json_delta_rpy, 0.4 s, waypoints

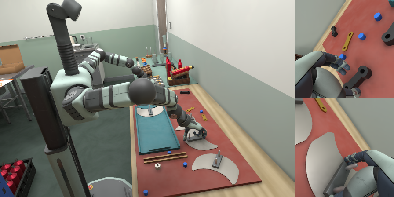R 562 -250 826, 0 0 -100, 99 -12 0, 81, tips 13 -9 103, 20 89 104, 5 89 105, -8 34 56. L 535 372 843, 0 0 -100, -96 28 0, 38, tips 13 -14 104, 20 -64 105, 6 -64 105, -8 -34 55. Base. Camera 181 -954 1434, 21 88 -43, 96 -28 -10

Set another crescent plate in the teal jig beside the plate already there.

{"right": {"position": {"x": -0.2, "y": -1.4, "z": -0.5}, "rotation": {"roll": 0.1, "pitch": 0.0, "yaw": 0.0}, "thumb": {"thumb_x": -0.1, "thumb_y": -0.9, "thumb_z": 0.0}, "index": {"index_x": 0.1, "index_y": 0.0, "index_z": 0.0}, "middle": {"middle_x": 0.0, "middle_y": -0.2, "middle_z": 0.0}, "ring": {"ring_x": 0.4, "ring_y": -0.7, "ring_z": 0.6}}, "left": {"position": {"x": -0.2, "y": -1.9, "z": 0.2}, "rotation": {"roll": 0.1, "pitch": 0.0, "yaw": 0.1}, "thumb": {"thumb_x": 0.1, "thumb_y": 0.7, "thumb_z": 0.0}, "index": {"index_x": 0.0, "index_y": -0.5, "index_z": 0.0}, "middle": {"middle_x": -0.1, "middle_y": 0.3, "middle_z": 0.0}, "ring": {"ring_x": 0.0, "ring_y": 0.0, "ring_z": 0.1}}, "base": {"forward": -0.1, "left": 0.0, "turn_left": 0.0}}
